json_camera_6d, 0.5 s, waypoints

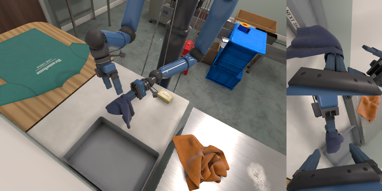R -136 -32 677, 22 84 50, 62 27 -74, 94. L -95 25 736, -73 58 -36, -21 -69 -69, 7. Base. Camera 800, 11 -59 -80
{"right": {"position": [-0.136, -0.032, 0.677], "rotation": [0.752, -0.474, 0.459, 0.621, 0.273, -0.735], "gripper": 0.094}, "left": {"position": [-0.095, 0.025, 0.736], "rotation": [0.651, 0.427, -0.627, -0.214, -0.689, -0.692], "gripper": 0.007}, "base": [0.000, 0.000, 0.000]}

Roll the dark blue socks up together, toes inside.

{"right": {"position": [-0.136, -0.032, 0.677], "rotation": [0.752, -0.474, 0.459, 0.621, 0.273, -0.735], "gripper": 0.094}, "left": {"position": [-0.094, 0.025, 0.734], "rotation": [0.186, -0.411, -0.893, -0.679, -0.710, 0.186], "gripper": 0.000}, "base": [0.001, -0.001, 0.000]}
